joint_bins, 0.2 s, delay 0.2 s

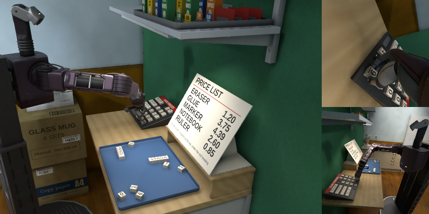R joints 87 48 -118 92 77 -26 -24, 549 -188 46, 29 -26 -92, 36 92 -15, 17, tips 13 23 104, 20 53 105, 5 53 105, -8 35 47, -18 35 43. Torso joints 697. Base. Camera -322 -1334 758, 60 69 -40, 75 -66 1

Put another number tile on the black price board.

110 133 152 110 193 119 58 8 128 128 128 128 128 128 128 128 128 128 128 128 128 128 128 128 128 128 128
